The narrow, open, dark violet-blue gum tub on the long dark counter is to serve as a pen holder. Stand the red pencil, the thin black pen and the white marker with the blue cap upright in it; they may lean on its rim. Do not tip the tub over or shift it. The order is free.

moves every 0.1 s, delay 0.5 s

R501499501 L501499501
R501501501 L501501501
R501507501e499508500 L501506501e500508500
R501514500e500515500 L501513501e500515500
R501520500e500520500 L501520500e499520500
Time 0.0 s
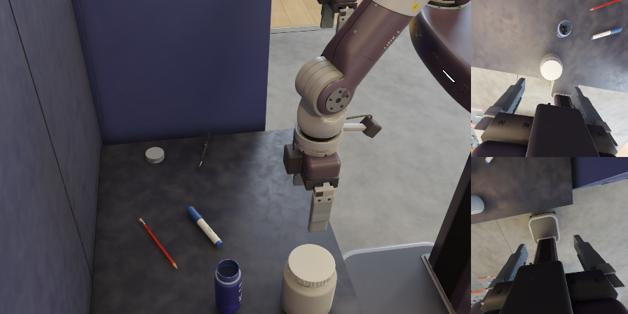C541 R556646513501600500485500599094e597534530 L532661402499600499485500599094e578555423

R501524501e496522498 L501525500e498523499
R501524501e496522499 L501524501e498523499
R501521501e499521500 L500520501e500521500
R501519501e501521500 L501518501e501520500
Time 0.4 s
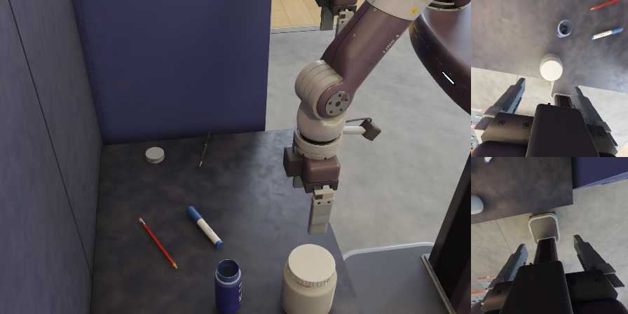C541 R556648513501600500485500599094e596536530 L532663402499600500485500599094e578556423

R501520501e500521500 L501519501e500521500
R501520500e500521500 L501519500e500521500
R501520500e500521500 L501520500e500522500
R501519500e501521500 L501519501e500521500
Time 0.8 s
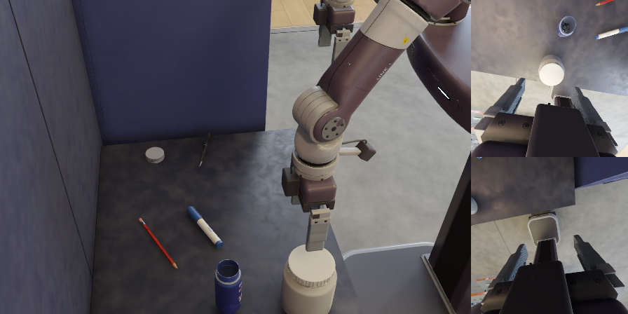C541 R556659513501600500485500599094e595545530 L532674402500600500485500599094e577566422

R501520501e500521500 L501520501e500521500
R501519501e500520500 L501519501e500521500
R501516501e502519501 L501516500e501519501
R501510501e504514502 L500509500e502513501
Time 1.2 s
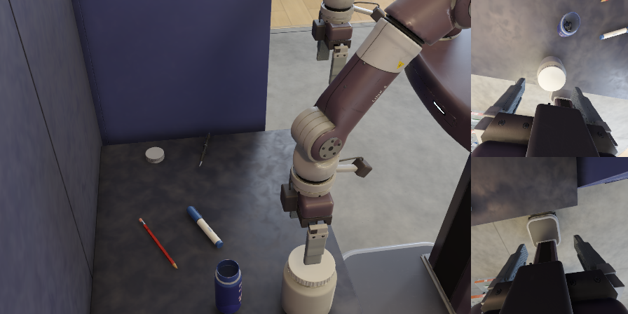C541 R556668512501600500485500599094e596554530 L532683402499600500485500599094e577575422

hold
hold
hold
L501500501
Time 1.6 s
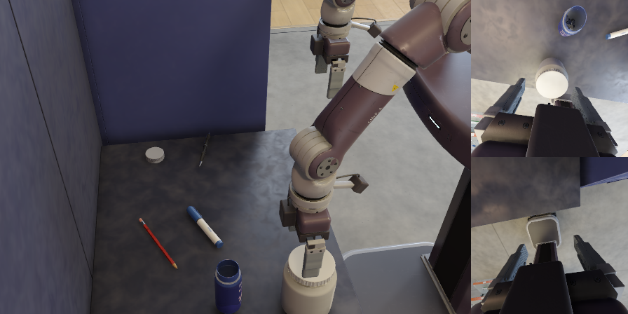C541 R556676512501600500485500599094e596563530 L532692402499600500485500599094e578584422

hold
R500500503 L499500504500501501500
R496499508 L493502510501503504500
R493499516 L484504521502506507495
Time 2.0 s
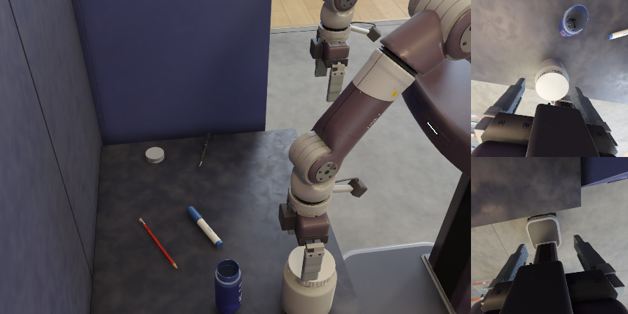C541 R556678513501600500485500599094e597567530 L532693401499600499485500599094e578587423

R493500528 L473506534502509511500
R497500534 L466509543503511513494
R502500528 L464513546503512514500
R505500517 L464517545502512515497
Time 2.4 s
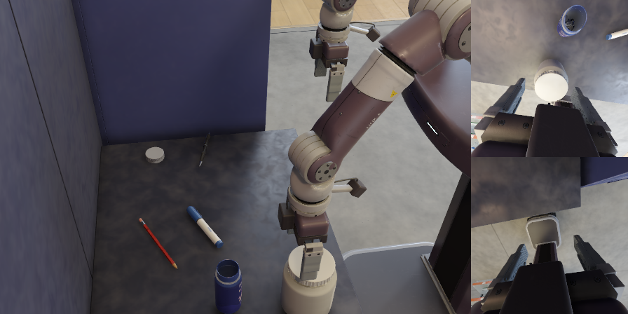C541 R556678513501600500485500599094e597567530 L531694403498600500486500599094e578587423

R504499507 L465521543502511515500
L467527539501510514500
L467534535501510514500
L469538530500510514500
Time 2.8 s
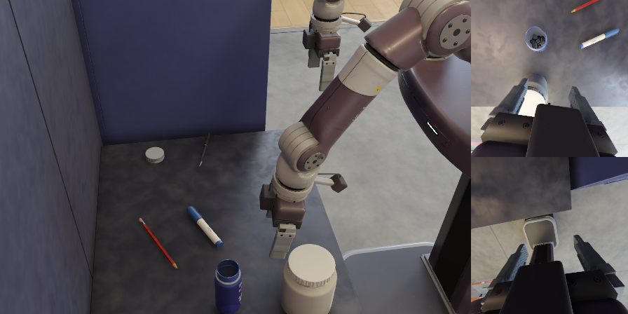C541 R553678525501600499485501599094e596567534 L519698418483598505501495600085e575589428

L472541524500509513500
L479537518500506511500
L489524510500503506500
L495511504500501503500
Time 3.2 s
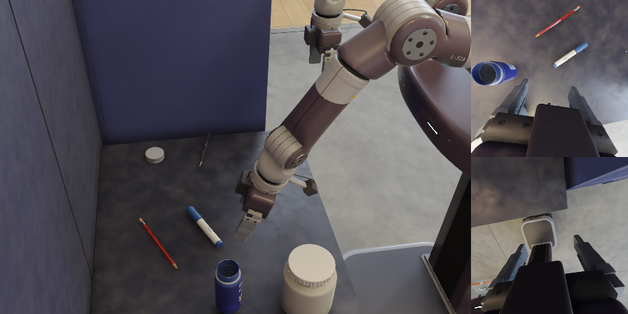C541 R554678528501600500485500599094e597566536 L504709435465593510518496598082e568598436

L498504501
hold
hold
hold
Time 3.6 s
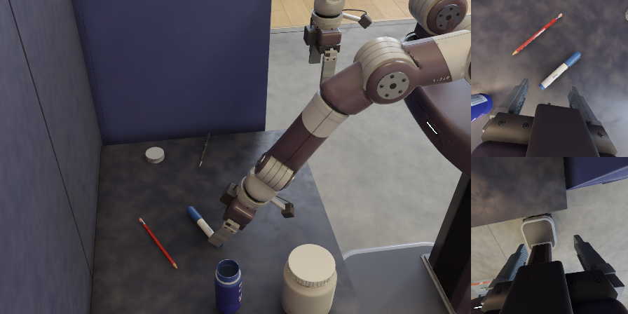C541 R554678528501600500485500599094e597566536 L493726445453587514529500596082e564619440

hold
hold
R501499500 L501498499
hold
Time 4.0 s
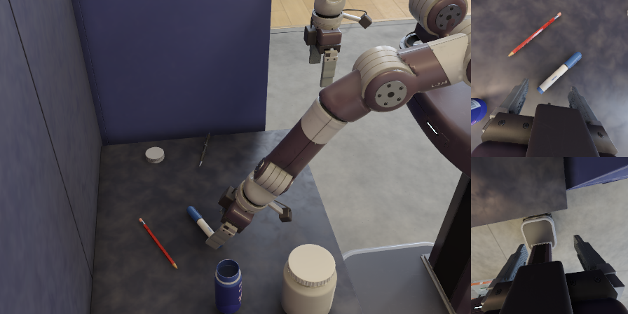C541 R554678528501600500485500599094e597566536 L492728445452586514529501596082e564624441

L501498500
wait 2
L499503500
L497506500
L495509501
L494512501
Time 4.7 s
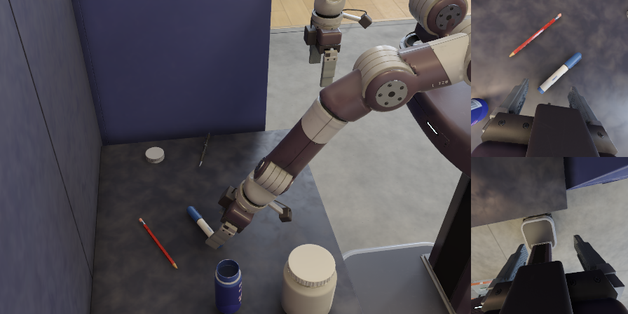C541 R554678527501600500485500599094e597566536 L492727445452586514529501596082e565624441

L494512501
L495509502
L496506501
L498503501
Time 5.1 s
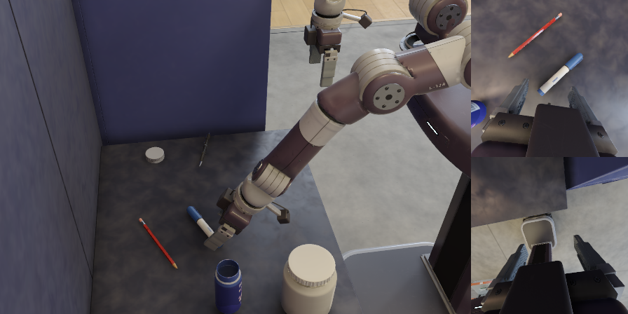C541 R554678527501600500485500599094e597566536 L491729445452586514529501596082e564625441

hold
L501499500
hold
L501499500500500500460
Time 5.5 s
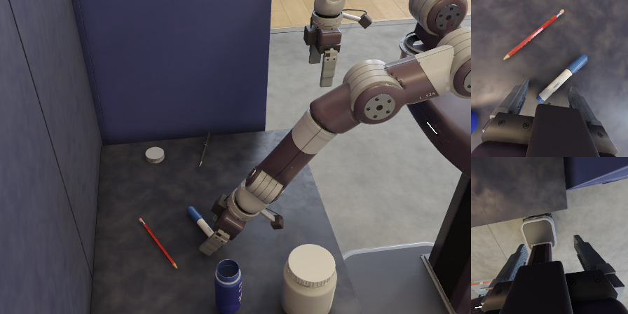C541 R554678527501600500485500599094e597566536 L488734446452586514529501596082e561630441

L501499500500500500460
L501499500500500500460
L501499500500500500460
L501500500500500500467
hold
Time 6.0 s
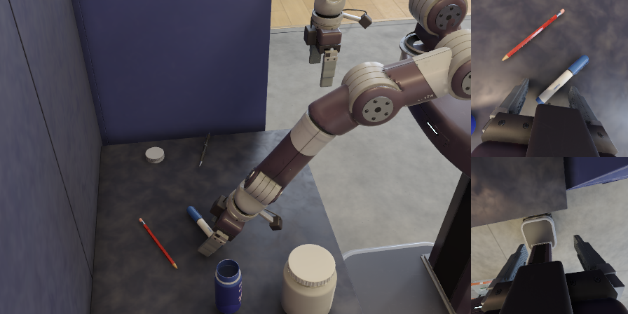C541 R554678528501600500485500599094e597566536 L488735446452586514529501596082e561632441

R501499500
hold
hold
L502493500
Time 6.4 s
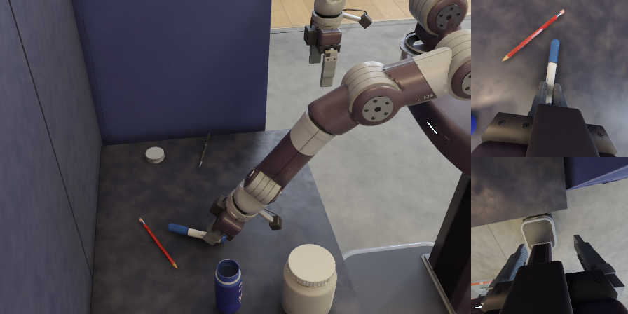C541 R554678528501600500485500599094e597566536 L488735446452586514529501596016e561631441

L502483500498502499500
L502468499493509497500
L503456497487517495500
L506452495483522493500
L507454493482524492500
L507458491482524492500
L505461490482525493500
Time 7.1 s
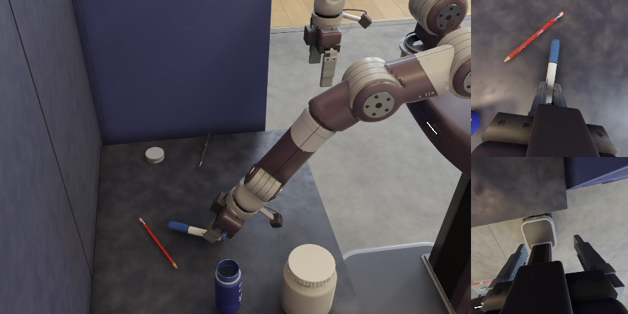C541 R554678527501600500485500599094e597566536 L488730446453587513532503595016e560624442

L504463489482526494500
L504466489482526495500
L504469489481526496500
L504472489481526498500
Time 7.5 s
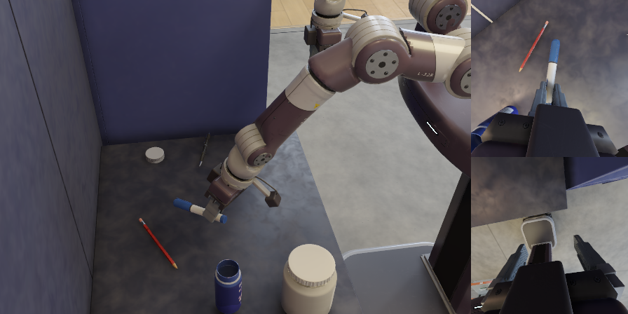C541 R554678528501600500485500599094e597566536 L489712444463593507558517579016e560609443

L503474489480525499500
L503477489480524500500
L502480488479523501500
L501482488477522501500
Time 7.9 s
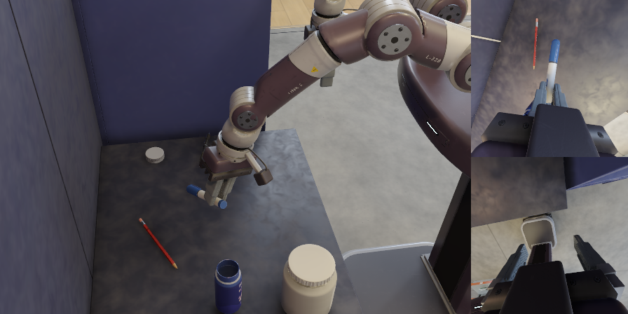C541 R554678528501600500485500599094e597566536 L491697440472596495585527546016e563600445

L501484489476520502500
L501485489475519503500
L501488489474517503500
L501489490473516502500
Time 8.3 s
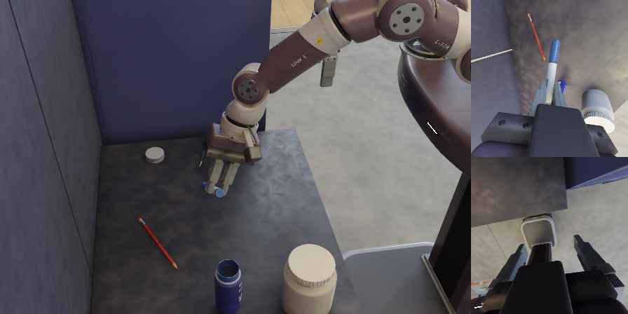C541 R554678528501600500485500599094e597566536 L492685435467591476594533496016e569592449

L500491491472514502500
L500493492472512502500
L499495495479508502500
L500496497486505501500
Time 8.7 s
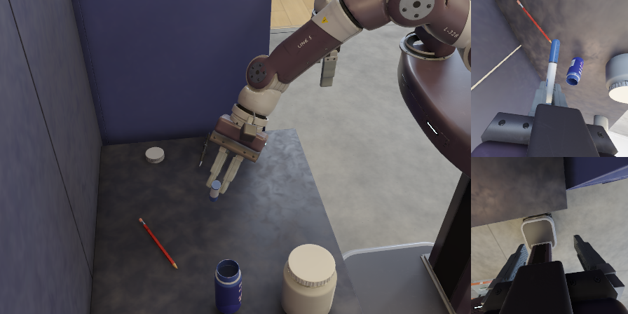C541 R554678528501600500485500599094e597566536 L492679431456580459588528461016e572589451

L501498498493502501500
hold
L501500500500500500500
hold
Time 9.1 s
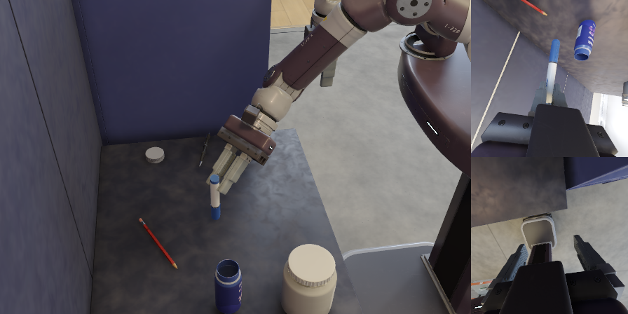C541 R554678528501600500485500599094e597566536 L492676427444559441576508436016e572592455

L502499499
L504499491
L507499482
L510499470
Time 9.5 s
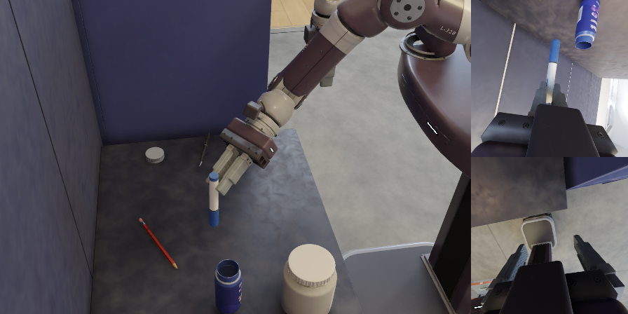C541 R554678528501600500485500599094e597566536 L492676426441550437573501432016e571594457

L512500461499500499500
L512504461499500498500
L510508468
L506512481
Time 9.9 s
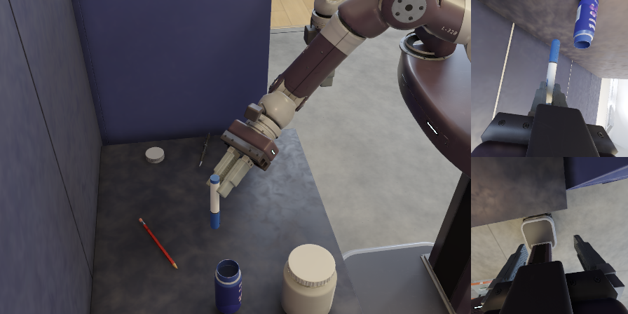C541 R554678528501600500485500599094e597566536 L493676424441550437573500432016e571593456

L503516492
L502521499500500499500
L502525500
L499528499502500497500
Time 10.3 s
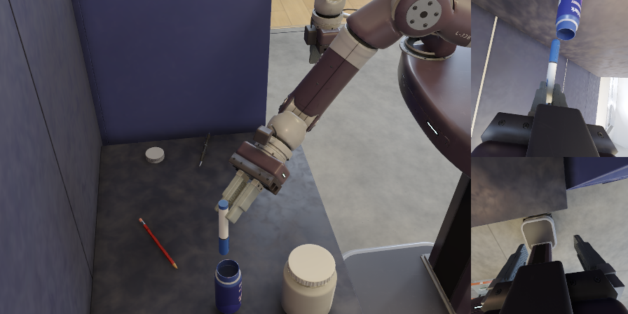C541 R554678527501600500485500599094e597566536 L497677408442551437573499432016e573592447

L497530498503500495500
L497528498503500494500
L498523499503500495500
L499516500
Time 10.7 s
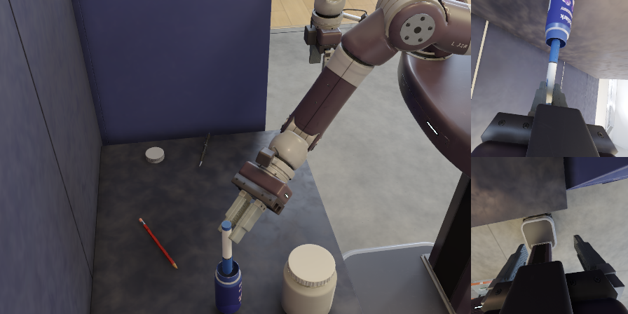C541 R554678528501600500485500599094e597566536 L499686405443552437573498432016e570596444

L501508501501501499510
L502503501500501500509
L501500500500500500500
hold
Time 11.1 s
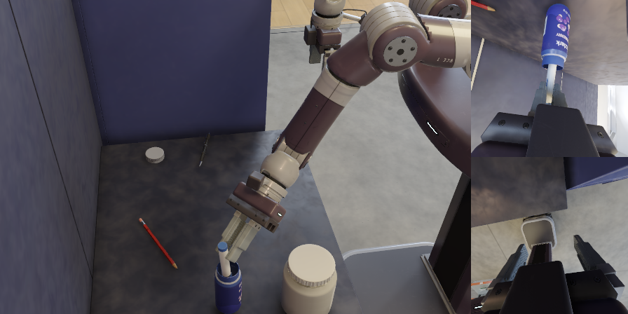C541 R554678527501600500485500599094e597566536 L497699404447558439573495432016e565605443

hold
hold
hold
hold
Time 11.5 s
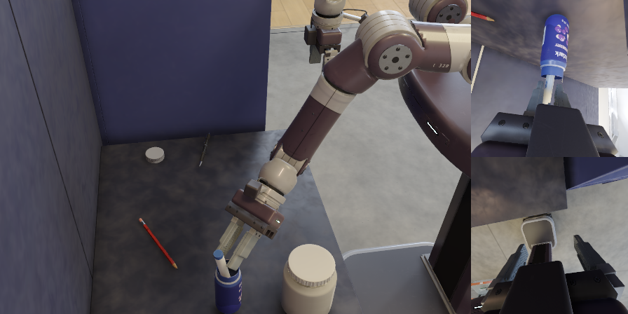C541 R554678528501600500485500599094e597566536 L497703404447560440573495432025e564608442

hold
hold
hold
L504495503
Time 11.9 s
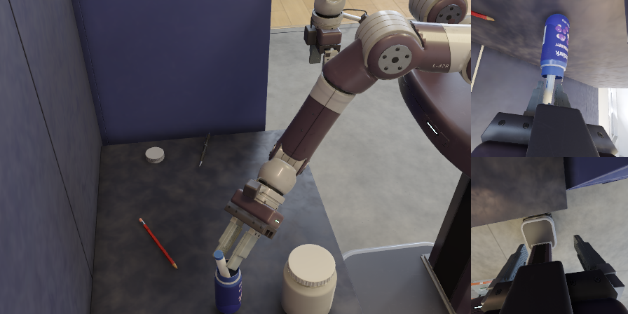C541 R554678527501600500485500599094e597566536 L497702404448560440573495432025e563608442

L507489507
L509482515502500500500
L512479523506498499500
L513479531515494497500
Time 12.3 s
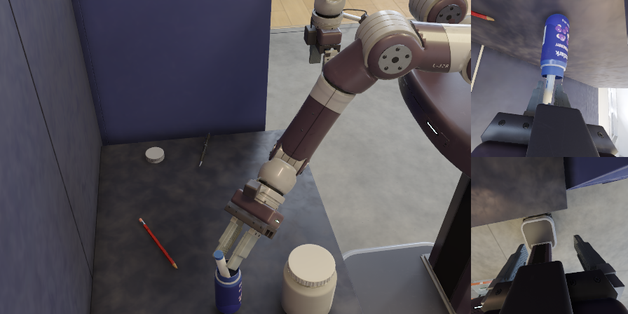C541 R554678527501600500485500599094e597566536 L497702404448560440573495432025e563608442

L512482539523491496515
L509486545527488495500
L505491548528486495530
L501497553528484495500
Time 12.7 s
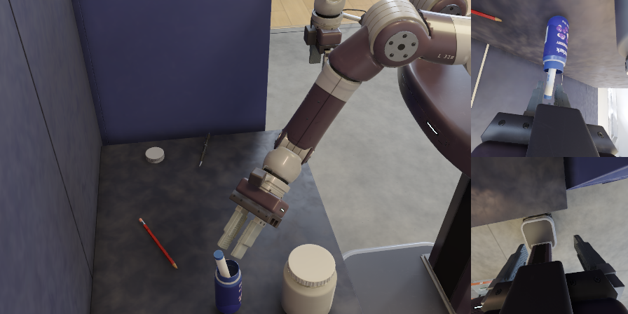C541 R554678527501600500485500599094e597566536 L500697408448561441573496432025e566604444

L499502555527482495519
L497506558526481495500
L494509559525480496507
L491513559524479497500
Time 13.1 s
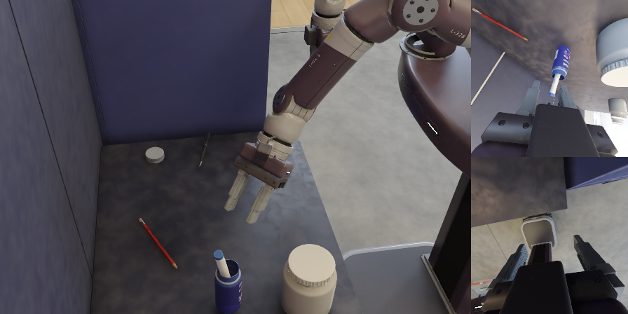C541 R554678528501600500485500599094e597566536 L504690426459581457583513445054e572591449

L489516559523478498500
L486520559522477499500
L484524559522477501500
L483527558523477503500
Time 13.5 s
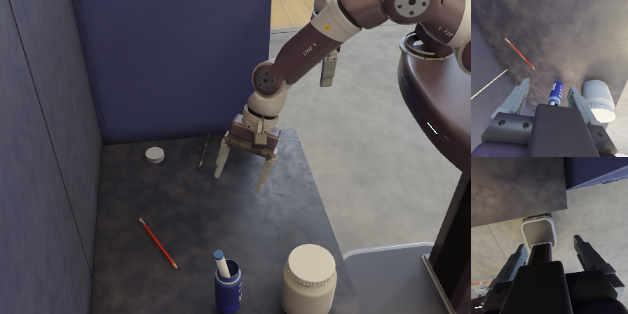C541 R554678528501600500485500599094e597566536 L502691449473595482595522477086e571590454

L482530556523478504500
L481533553523478505500
L480534551524479506500
L480536546526481506500
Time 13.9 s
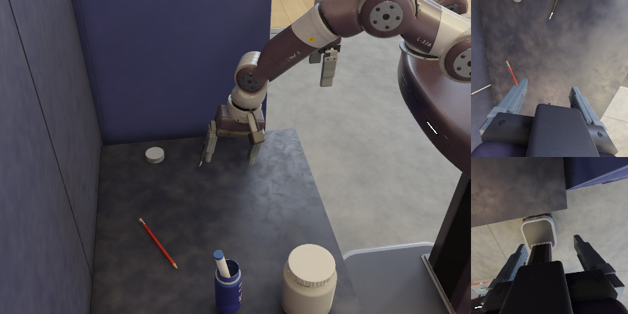C541 R554678528501600500485500599094e597566536 L497699474478597505596521517086e565599460

L482535538524484506500
L487526524516489504500
L493514511
L498505504
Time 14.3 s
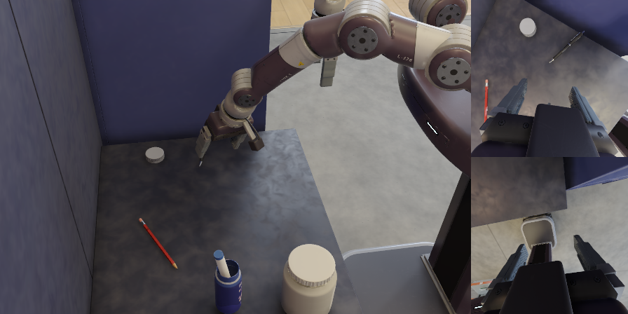C541 R554678528501600500485500599094e597566536 L489713498467591527583514554086e560614467

L500501501501500501500
hold
hold
L499502501
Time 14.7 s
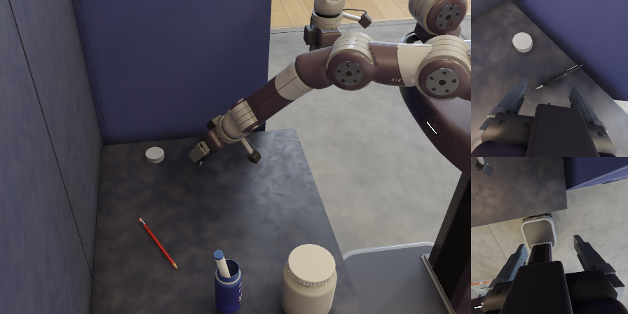C541 R554678528501600500485500599094e597566536 L482726511456579542570501572086e558634471

L497505503
L495509505
L493511506
L494511505
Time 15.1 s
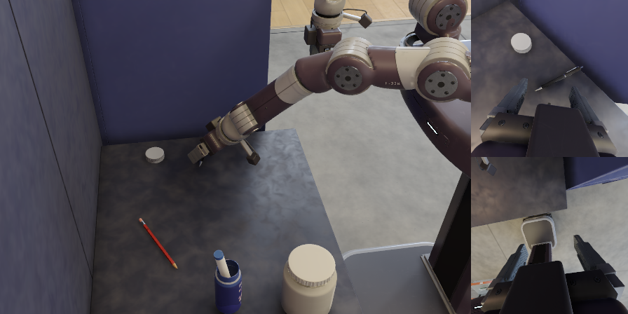C541 R554678528501600500485500599094e597566536 L482727512455579543570501572086e558636471

L495508504
L497505503
L498503502
hold
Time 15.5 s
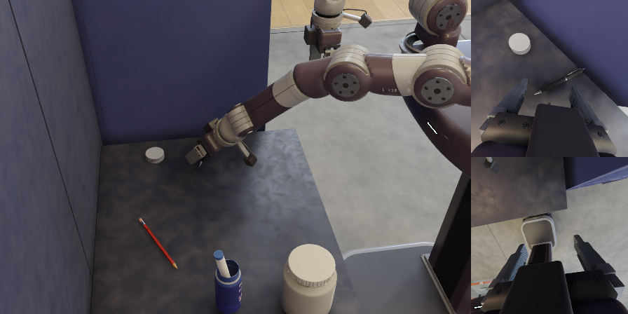C541 R554678528501600500485500599094e597566536 L480731514455579543570501571086e558641472

hold
hold
L501499499500499500460
L501499499500499500460
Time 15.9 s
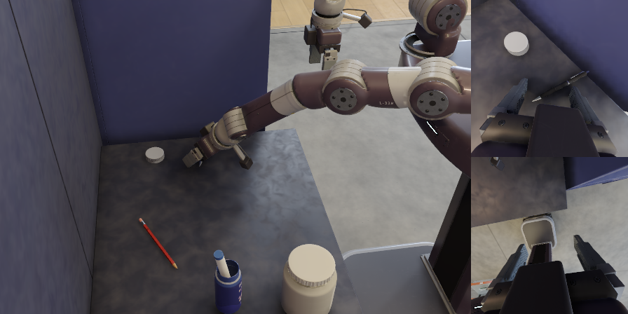C541 R554678528501600500485500599094e597566536 L478734516455579543570501572086e558649473

L502499499500500500460
L502499499500500500460
L501500499500500500472
hold
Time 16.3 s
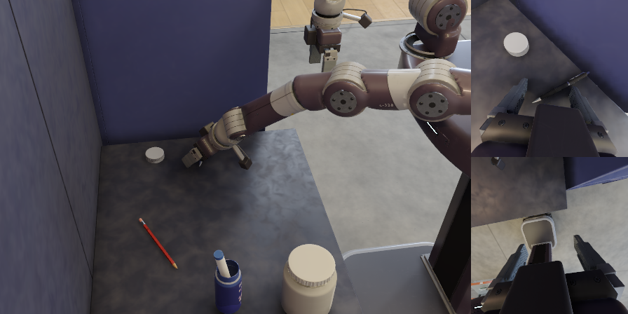C541 R554678528501600500485500599094e597566536 L477734516455578543570501572083e558651473

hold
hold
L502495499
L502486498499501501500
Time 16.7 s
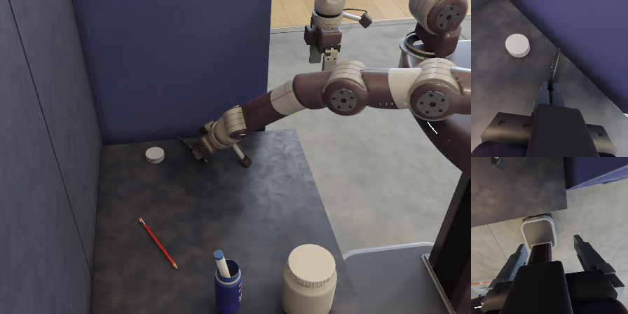C541 R554678528501600500485500599094e597566536 L477734516454578543569501572009e558650473

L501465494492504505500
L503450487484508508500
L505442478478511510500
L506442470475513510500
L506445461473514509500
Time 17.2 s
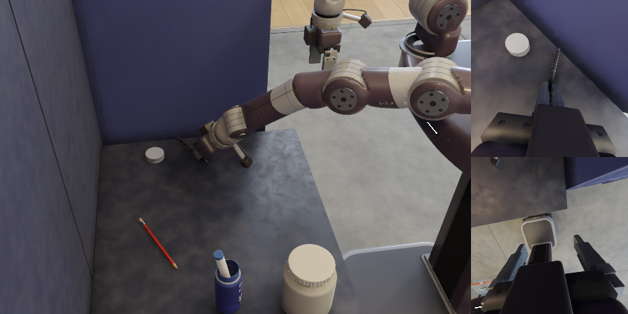C541 R554678528501600500485500599094e597566536 L477733516455578543569501572008e558649473

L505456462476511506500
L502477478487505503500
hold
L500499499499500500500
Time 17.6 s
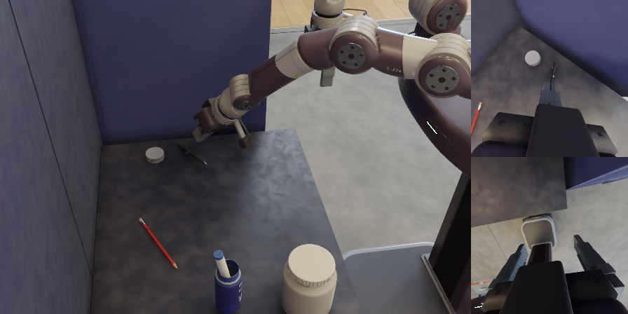C541 R554678528501600500485500599094e597566536 L478712510449581529576527559000e559626474

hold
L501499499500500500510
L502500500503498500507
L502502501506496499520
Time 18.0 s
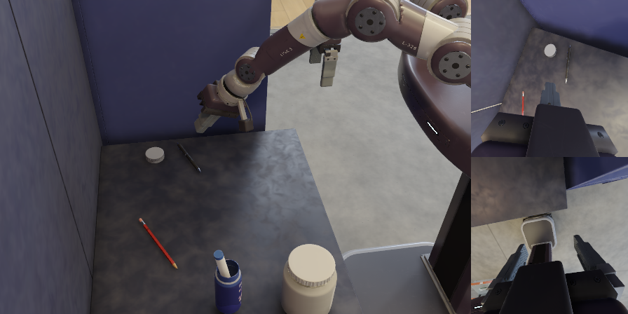C541 R554678528501600500485500599094e597566536 L479697498446582516580546539000e564608471

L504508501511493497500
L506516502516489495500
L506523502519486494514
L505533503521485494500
